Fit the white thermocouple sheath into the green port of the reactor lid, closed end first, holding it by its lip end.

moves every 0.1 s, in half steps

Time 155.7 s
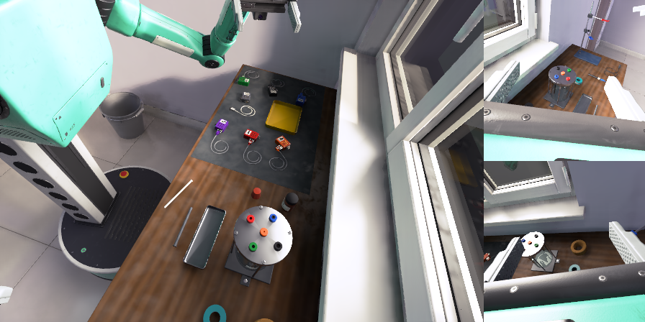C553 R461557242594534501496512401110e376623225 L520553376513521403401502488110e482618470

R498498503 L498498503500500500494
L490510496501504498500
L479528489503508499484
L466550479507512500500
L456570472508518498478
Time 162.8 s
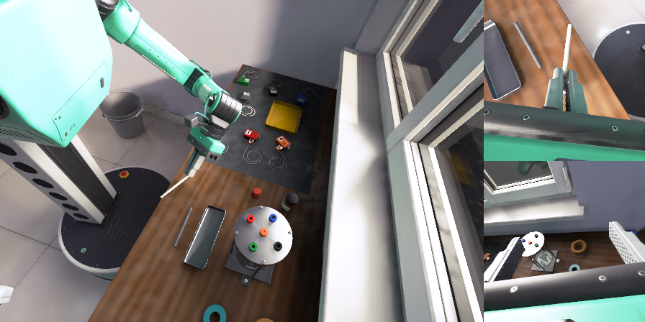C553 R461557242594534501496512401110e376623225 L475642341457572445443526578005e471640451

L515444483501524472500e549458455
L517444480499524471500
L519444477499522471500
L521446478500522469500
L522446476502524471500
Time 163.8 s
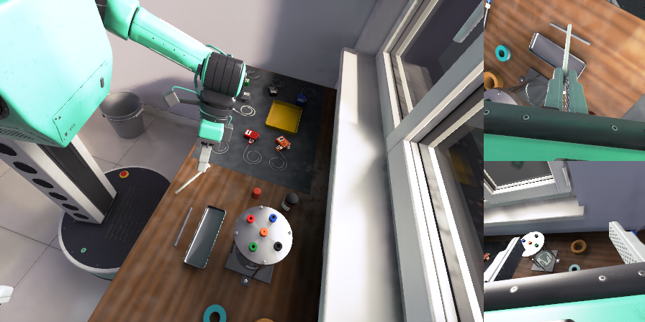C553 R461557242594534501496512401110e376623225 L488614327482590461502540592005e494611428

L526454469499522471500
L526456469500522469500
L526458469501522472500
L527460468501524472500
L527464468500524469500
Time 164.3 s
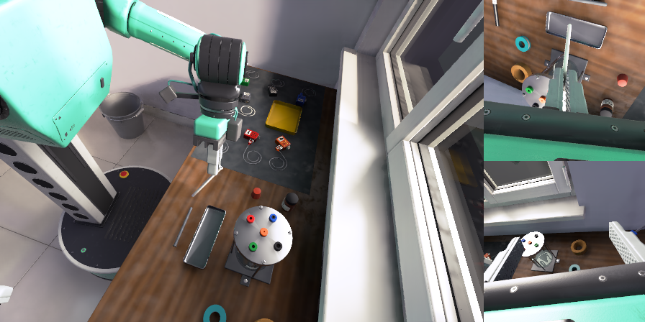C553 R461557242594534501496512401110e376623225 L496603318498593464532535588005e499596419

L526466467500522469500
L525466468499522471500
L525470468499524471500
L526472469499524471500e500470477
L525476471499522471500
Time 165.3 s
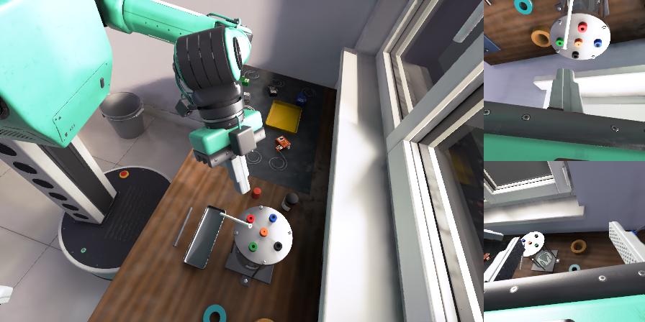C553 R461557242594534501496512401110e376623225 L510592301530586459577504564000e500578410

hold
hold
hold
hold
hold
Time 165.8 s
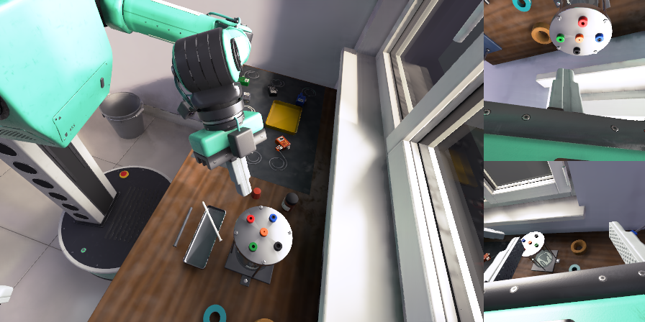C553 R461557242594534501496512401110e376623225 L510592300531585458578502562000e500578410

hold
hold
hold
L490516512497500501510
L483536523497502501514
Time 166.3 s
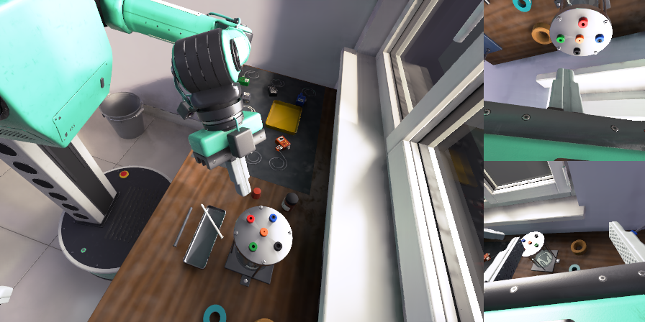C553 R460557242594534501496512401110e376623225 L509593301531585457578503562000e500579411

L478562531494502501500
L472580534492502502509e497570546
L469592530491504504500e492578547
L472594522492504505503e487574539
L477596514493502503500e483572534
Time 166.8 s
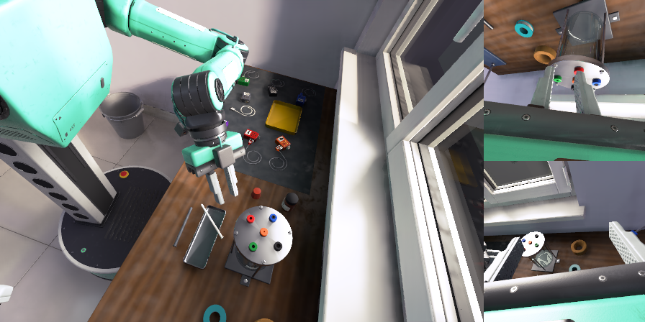C553 R461557242594534501496512401110e376623225 L503615308528583451580508560026e499596423

L479598508492502502500e479570529
L485600502492502502500e477566526
L490600496492504502500e476562520
L496598491492504502500e473560514
L501592487491502504500e472556506
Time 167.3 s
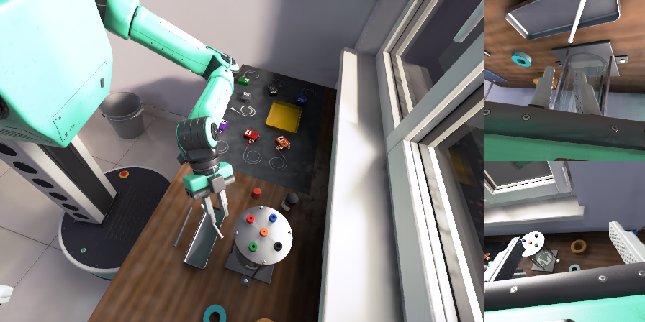C553 R461557242594534501496512401110e376623225 L499640308526580445581514557026e493614429

L504570486493502503500e478540501
L505542492
L502516497
L498504499
hold
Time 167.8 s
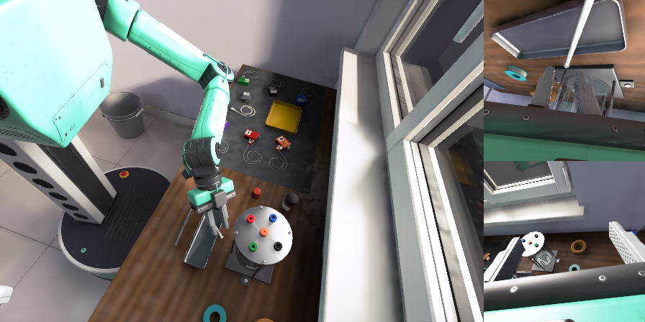C553 R461557242594534501496512401110e376623225 L500654305524578442581517556026e490620429

hold
hold
hold
L500496504
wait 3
L498500499498500499497
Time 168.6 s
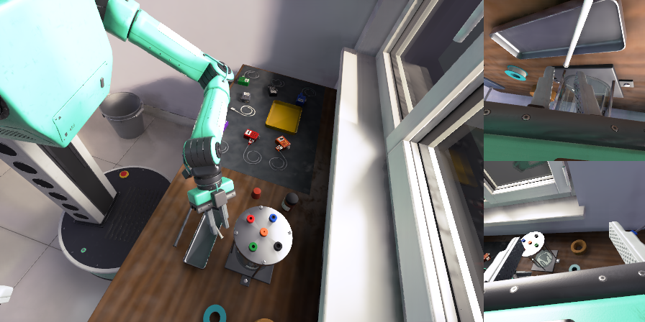C553 R461557242594534501496512401110e376623225 L500653305524578442581517556026e490620429

L499502497
L501506498500502500500
L501506498
L500506496499500502497
L500506496
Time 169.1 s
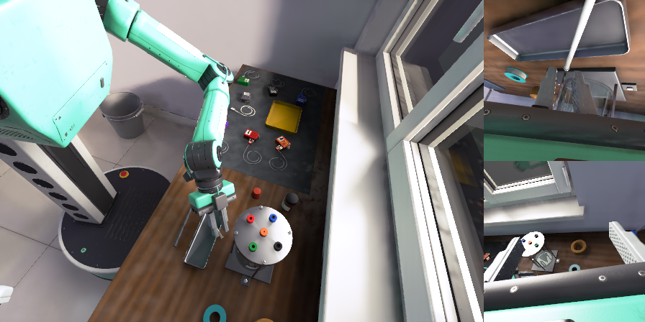C553 R461557242594534501496512401110e376623225 L501656304523578441581518555020e489620429

L501506498498502499500
L500508500
L500510500500500500500
L500508500
L499506502
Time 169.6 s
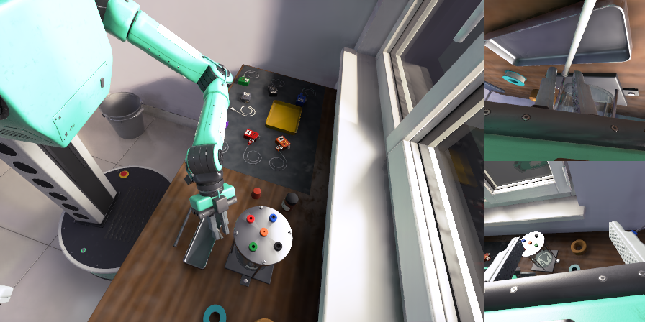C553 R461557242594534501496512401110e376623225 L501658303523577441582518555020e489621428

L499506502
L499504502
hold
hold
L498498503500500500480
L497498505
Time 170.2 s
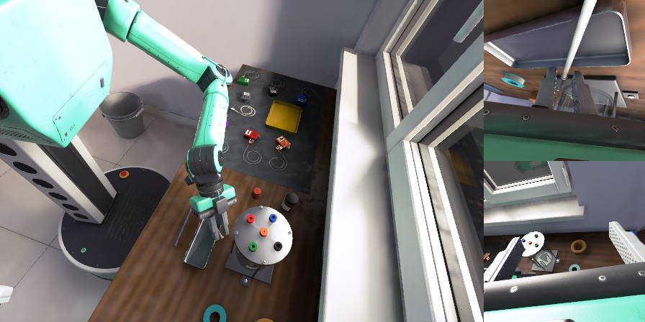C553 R461557242594534501496512401110e376623225 L501659303523577441582518555015e488622428

hold
hold
hold
L500492504500490500500
L499480509503480499500
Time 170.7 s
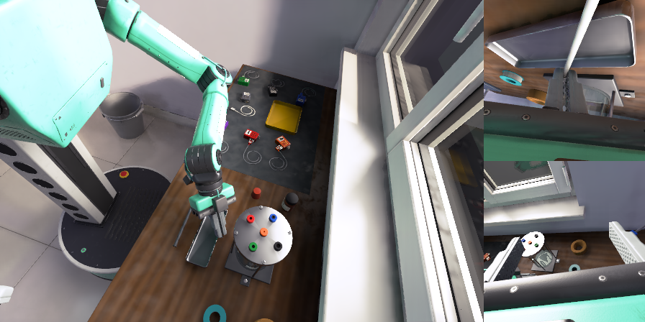C553 R461557242594534501496512401110e376623225 L501658304525578442579518559005e488622428

L497466517504466498500
L497460527504452498500e492510476
L496462537504446498500e488514474
L493466545506444499500e502494475
L490472553506444499500e518468478
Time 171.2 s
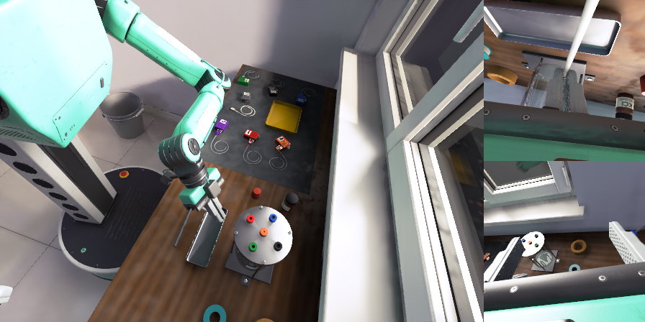C553 R460557242594534501496512401110e376623225 L500650311546579460550514586005e487623424

L489478559507444497500e524454480
L487486563507444497500e523452482
L485492566506444499500e521454482
L483498569507446500500e518460483
L483502569507446500500e515466483
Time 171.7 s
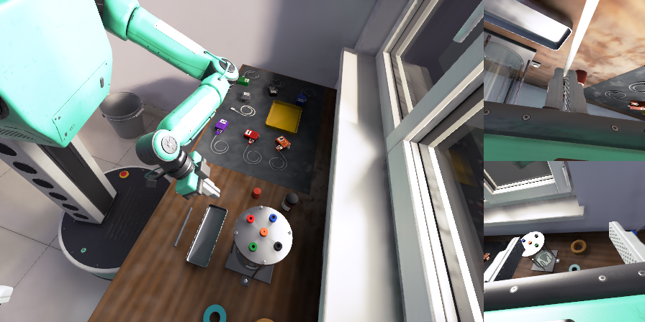C553 R460557242594534501496512401110e376623225 L497647328560580493501508600005e493611420

L483508569506444499500e511470483
L481512568506444499500e513458480
L481518564507446500500e522428476
L482522559507446500500e522418472
L482524555506444499500e515430469
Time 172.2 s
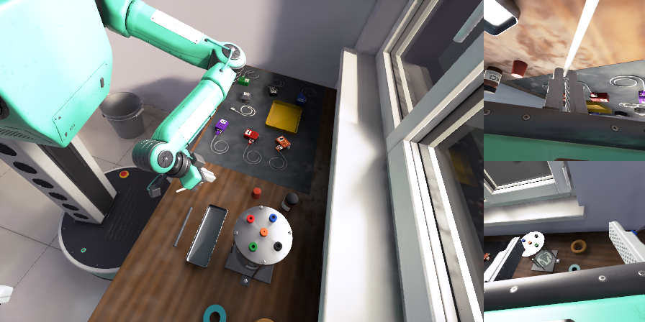C553 R461557242594534501496512401110e376623225 L492651345556578527453503588005e498597414

L484528549506444499500e505458473
L486532541507444500500e498480473
L486534529504446500500e495492473
L491528518503458499500e496490476
L494518510503474499500e497488482
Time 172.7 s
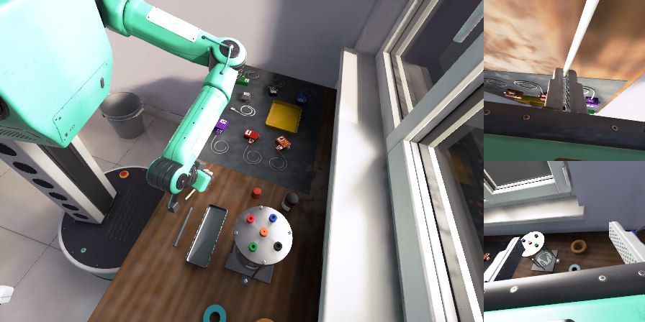C553 R461557242594534501496512401110e376623225 L489659354537575555417500556005e498590408

L496508507502488501500e499490490
hold
hold
hold
L497500501
L497504501e500490493
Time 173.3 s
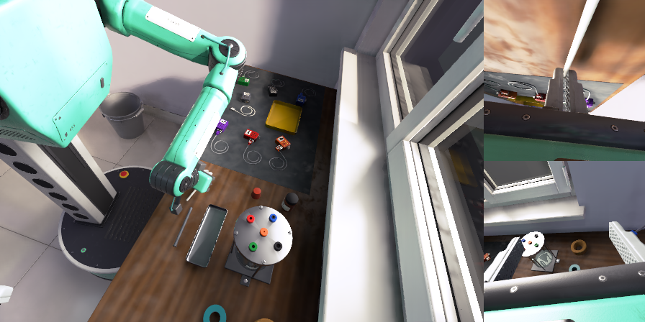C553 R461557242594534501496512401110e376623225 L488661354533575557414499551005e498589407

L499506502e500482488
L499506502e500482488
L499506502e499486490
L499506502e499486490
L499498502e500502500
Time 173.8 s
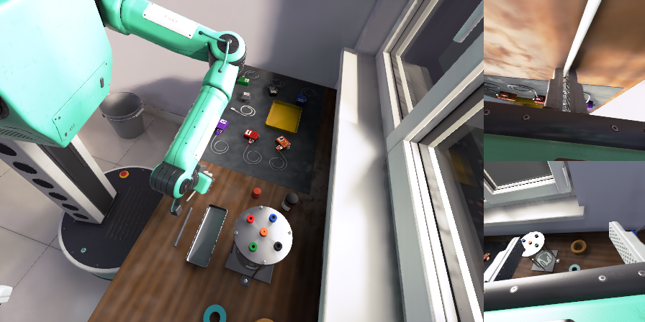C553 R460557242594534501496512401110e376623225 L488662354534575557414499551005e498584404

Le500512504
hold
hold
hold
hold
L499498502498500499525
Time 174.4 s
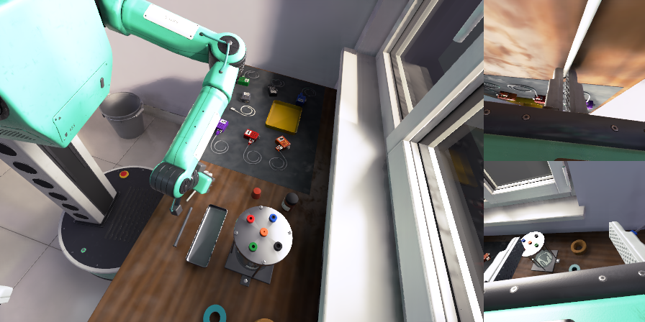C553 R461557242594534501496512401110e376623225 L488662354534575557414500551005e498586405

hold
hold
hold
L497498501499500502500
L497496501492500505500e506478506
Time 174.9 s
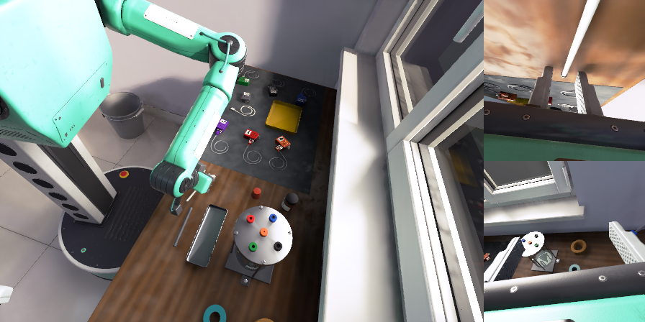C553 R461557242594534501496512401110e376623225 L488662354533576556414500551030e498586405

L497492501481500512500e512458519
L497488498469500519500e519442545
L495486497461500525500e521458572
L497486498457500527500
L497486498454500528500e512520609
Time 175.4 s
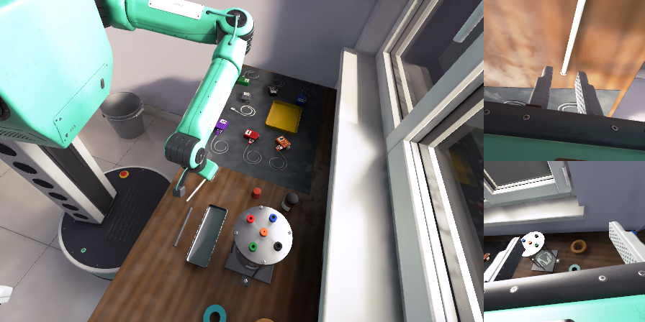C553 R461557242594534501496512401110e376623224 L487659353516595528414500551030e502576420

L497490498454500528500e504540614
L497492501455500526500
L497494501457500527500
L498492499457500527500
L497494501454500528500
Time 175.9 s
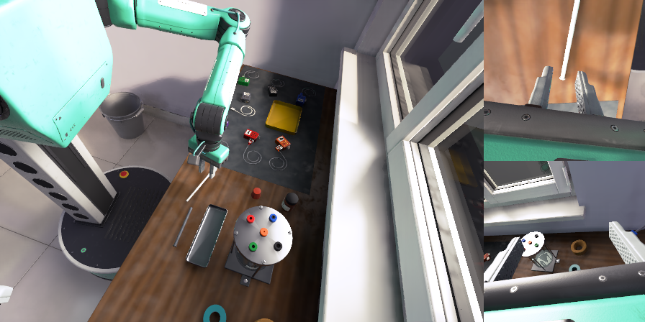C553 R461557242594534501496512401110e376623225 L487657352491599486414499551030e501586449

L497496501454502528500
L497496501457502527500
L497496501457500527500
L497496501454500528500
L497496501454500528500
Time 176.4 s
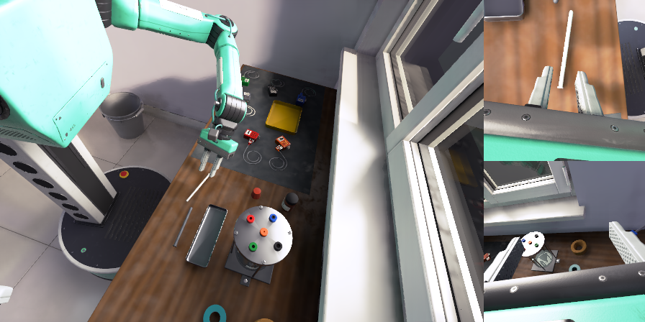C553 R461557242594534501496512401110e376623225 L487656352468579448414499552030e491600470

L497496498457500527500
L495496497459500524500
L497496498468500518500
L497498501480500513500
hold
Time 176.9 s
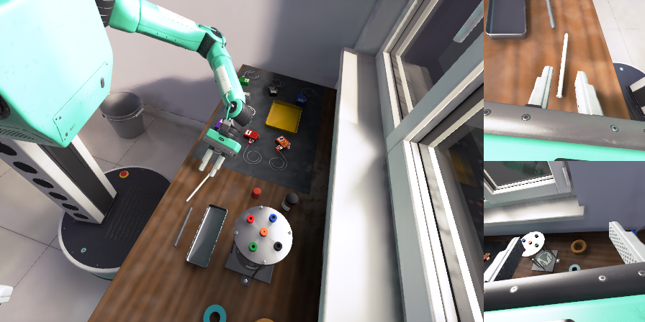C553 R461557242594534501496512401110e376623225 L486656352456555428414499551030e481614478

L497500501497500501500
hold
L499498502
L499498502500500500497
L499502502
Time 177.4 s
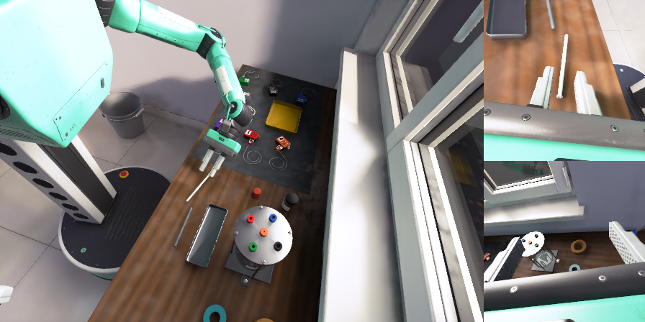C553 R461557242594534501496512401110e376623225 L486656351457554428414500551027e480615478

L498508499500500500496
L498510499
L497508501
L499508502
L499508502498500499497
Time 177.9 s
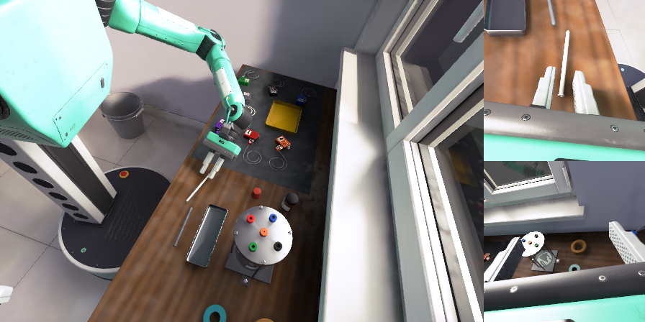C553 R461557242594534501496512401110e376623225 L486658351457554428414499551024e480616477

L499508502
L499508502
L499508502
L499508502
L499508502
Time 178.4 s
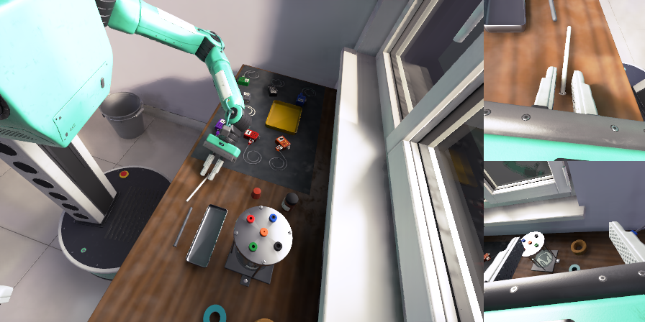C553 R461557242594534501496512401110e376623225 L486661351457554428414500551021e479617477

L499508502
L497508501
L497508501
L499498502
hold
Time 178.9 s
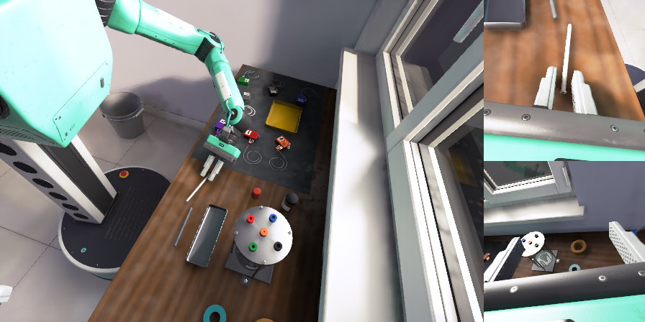C553 R460557242594534501496512401110e376623225 L487662351457554428414500551021e479618477

hold
hold
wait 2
L497498501500500500480
hold
hold
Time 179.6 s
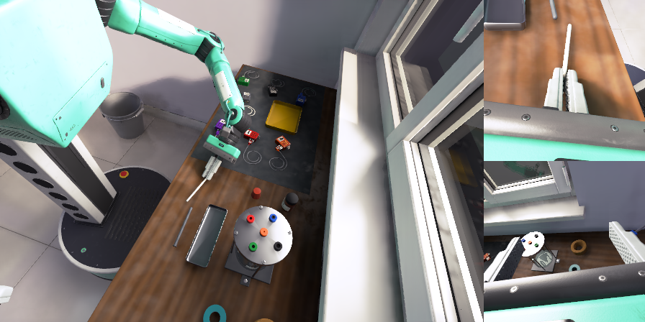C553 R461557242594534501496512401110e376623225 L486662351457554428414500551005e479618477

hold
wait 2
L498488503500506493500
L498476503501512487500
L500460500501516479500
L502450497500522474500
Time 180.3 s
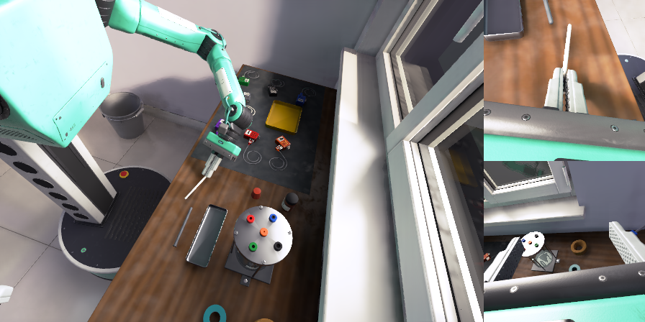C553 R461557242594534501496512401110e376623225 L486657351457558431419507558005e481614476

L503446495502524471500
L503446492502524471500
L503444488502524471500
L507444485502524471500
L509444482502526471500
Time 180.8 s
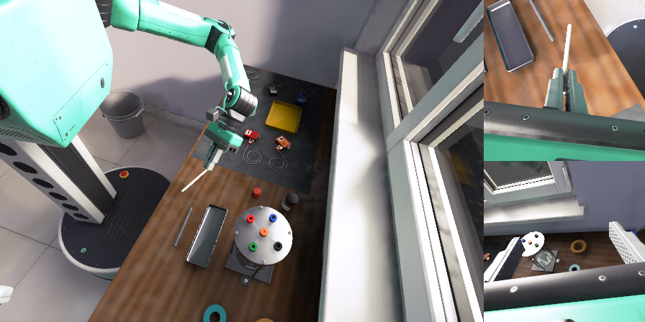C553 R461557242594534501496512401110e376623225 L488642348460571442439526575005e490603470

L508444479501524472500
L509444478501524472500
L510446476502524471500
L513446472502524471500e527446453
L512448470502524471500
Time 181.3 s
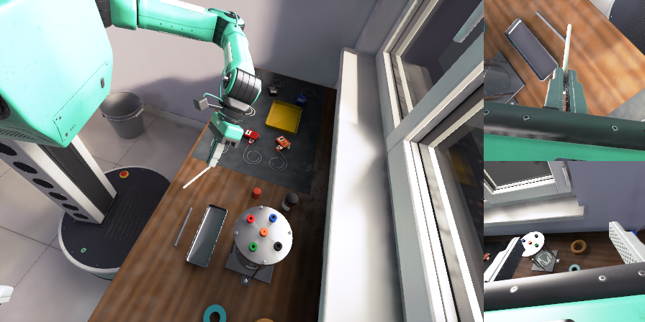C553 R461557242594534501496512401110e376623225 L491629342468581451464537586005e498590459

L512448470502524471500
L513450468500524469500
L516450467500524469500
L514452466501524472500
L515452465501524472500
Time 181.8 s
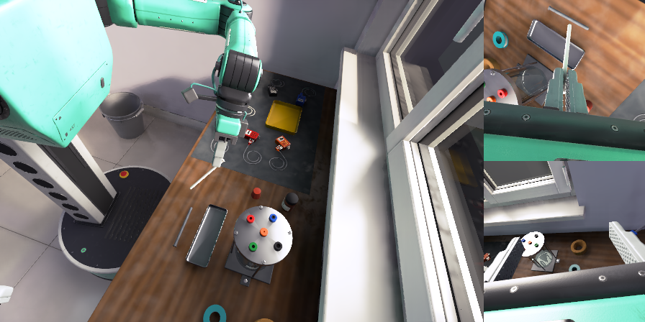C553 R461557242594534501496512401110e376623225 L496616332481589459496541591005e502577446

L516454463502524471500
L516456463500524469500
L516460463500524469500
L516462463502524471500
L516462463502524471500
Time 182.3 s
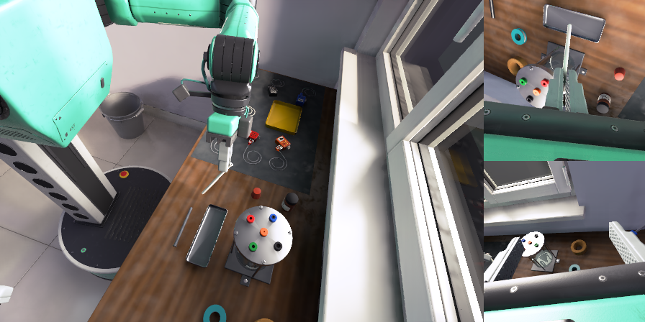C553 R461557242594534501496512401110e376623225 L501604321499593463531536588005e503566433

L516466463500524469500
L516468463499524471500
L515470465501524472500
L515474465502524471500
L513478464500524469500
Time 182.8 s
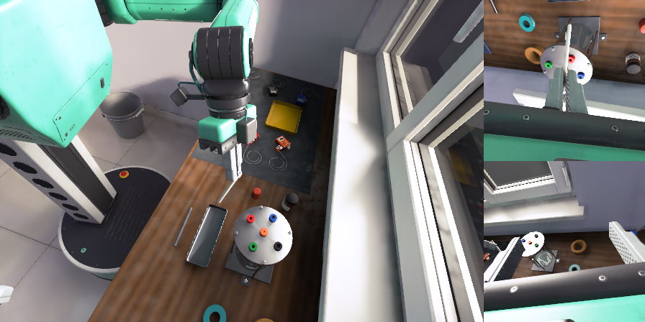C553 R461557242594534501496512401110e376623225 L506596310515591463558522578005e502557422

L514480466500522469500
L513484468502524471500
L513486472501524472500
L509490478500518477500
L507494485499512483500
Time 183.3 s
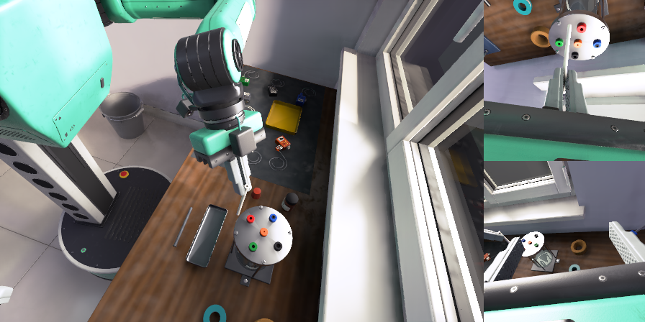C553 R461557242594534501496512401110e376623225 L510592301530586459577503564005e501552416

L501496494501508491500
hold
hold
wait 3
L498500503
hold
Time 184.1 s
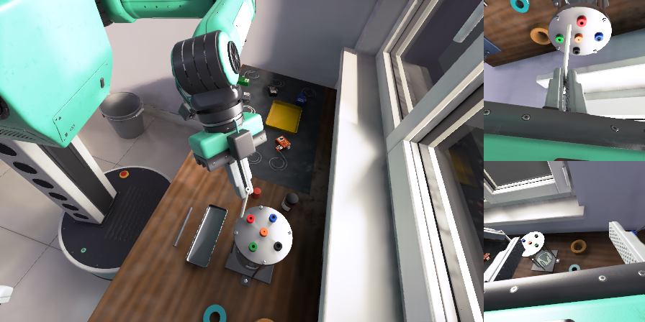C553 R461557242594534501496512401110e376623225 L511592300532585458579500561005e500552415

hold
hold
L503498488
L509498475
L515498465498500499500
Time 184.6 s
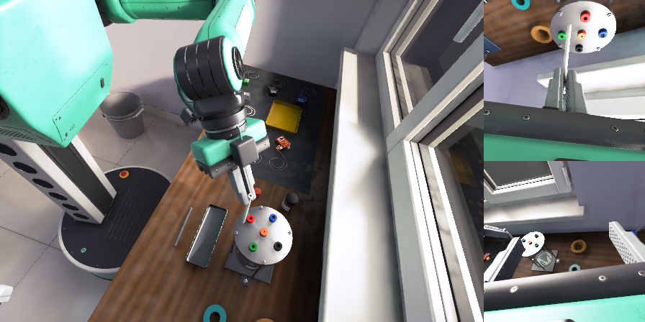C553 R461557242594534501496512401110e376623225 L512592296532585458579500561005e500552413

L518500460
L518504460
L516506463497500501500
L511508474
L505510489
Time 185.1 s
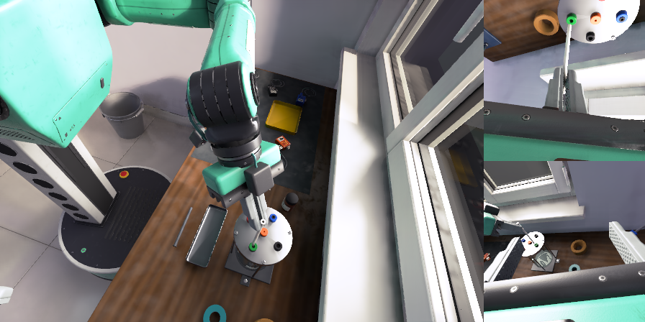C553 R461557242594534501496512401110e376623225 L517595286532585457579501561005e498554403

hold
L499500502
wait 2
L498498503
L499500506
L499502506
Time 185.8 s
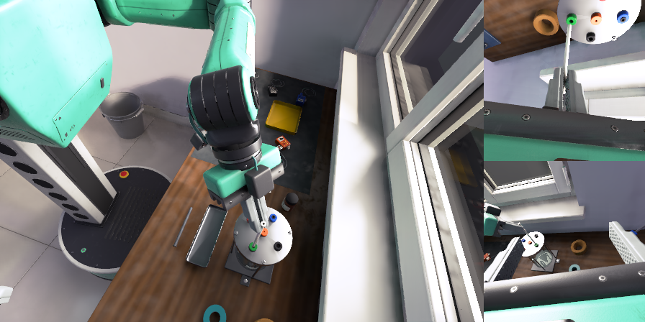C553 R461557242594534501496512401110e376623225 L517595286532584457579501561005e498555403

L500504504
L498506503
L498506503
L498508503
L499508502
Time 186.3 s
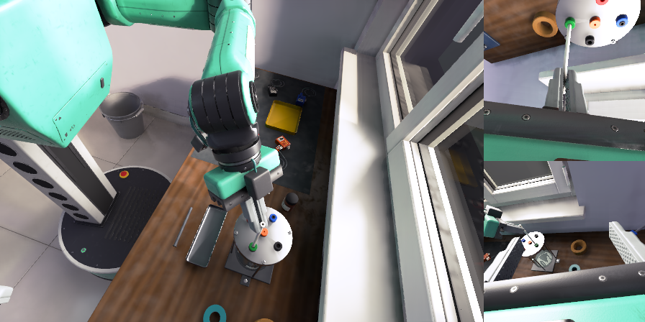C553 R461557242594534501496512401110e376623225 L517598287532584457579501561005e498556403

L499508502
L498506503
L498506503
L499506502
L499506502
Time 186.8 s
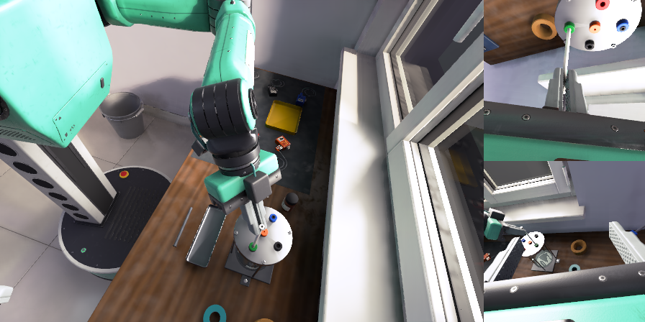C553 R461557242594534501496512401110e376623225 L517600287532584457579501561005e498557403

L498504503
hold
hold
hold
L499502502
L499510502
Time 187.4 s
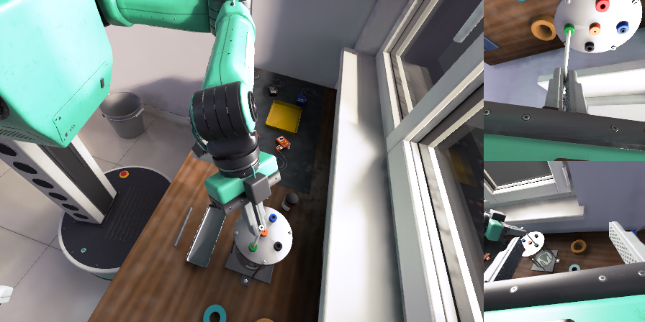C553 R461557242594534501496512401110e376623225 L517601287532584457579501561005e498558404

L497520501
L497528501
L499534502500498500500
L498534503
L498532503
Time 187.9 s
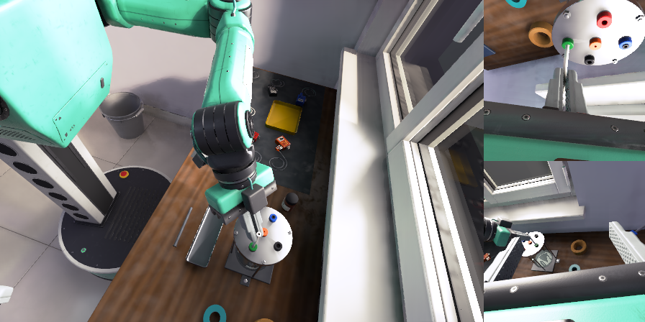C553 R461557242594534501496512401110e376623225 L517609287532585458579501562005e499562403

L499534502
L497534501
L497532501
L499528502
L499520502
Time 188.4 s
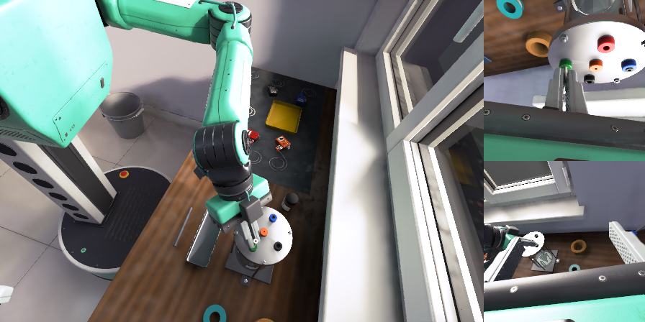C553 R461557242594534501496512401110e376623225 L517619287532585458579501562005e499567403

L496510502501500498500
hold
hold
hold
L499498502499500502525
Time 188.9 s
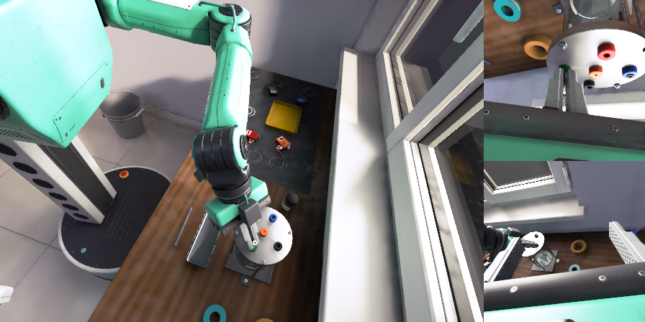C553 R461557242594534501496512401110e376623225 L517621287533585458579500562005e499567403

hold
L498498503500500500500
hold
L496488507
L490474512
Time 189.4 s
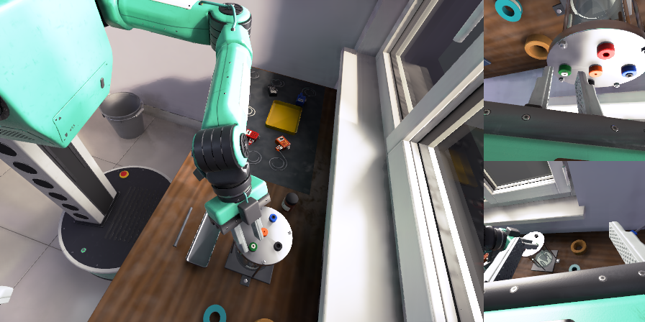C553 R461557242594534501496512401110e376623225 L517620287533585458579500562030e499567403

L480456525
L471444539
L465438549
L460440553
L462448549
